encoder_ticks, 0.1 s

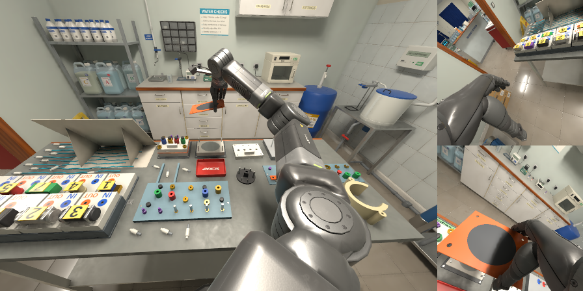R joints 87 66 -58 76 52 -92 47, 521 -562 291, 1 1 -100, 69 -72 0, 96, tips 15 -17 120, 21 110 123, 3 108 125, -13 109 121, -28 101 104. L joints 74 103 -23 100 103 -102 5, 260 523 423, 0 0 -100, -100 0 0, 96, tips 15 12 123, 21 -106 124, 4 -106 125, -13 -107 122, -28 -104 102. Torso joints 321. Base. Head -48 38. Camera 59 -64 575, 52 -59 -62, -74 -67 2
3038,2798,1392,2916,2641,998,2579,96,15,-17,120,21,110,123,3,108,125,-13,109,121,-28,101,104,2893,3215,1791,3187,3217,887,2108,96,15,12,123,21,-106,124,4,-106,125,-13,-107,122,-28,-104,102,321,0,0,2048,1500,2475

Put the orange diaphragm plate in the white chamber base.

2960,2845,1392,2959,2657,1061,2621,96,11,-3,123,21,101,126,4,100,126,-12,98,124,-28,101,105,2892,3215,1791,3186,3217,887,2108,96,15,12,123,21,-106,124,4,-106,125,-13,-107,122,-28,-104,102,321,0,0,2048,1500,2475
